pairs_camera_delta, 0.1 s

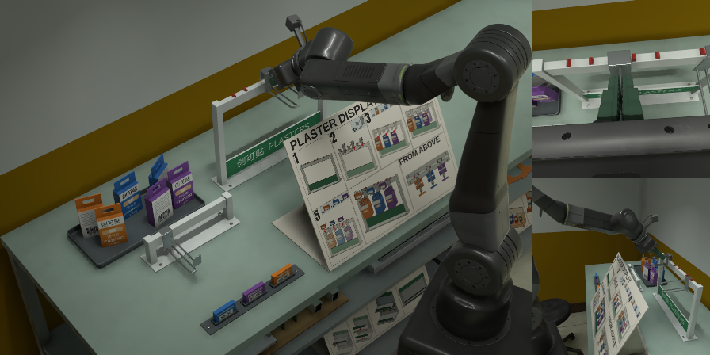R 22 -213 1853, -46 14 88, 77 -43 47, 3. Base. Camera 1363, -2 -74 -67

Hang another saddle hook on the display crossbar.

position x=+18 y=-17 z=+20 rotation rx=+0.2 ry=+0.4 rz=-0.1 grip=-3
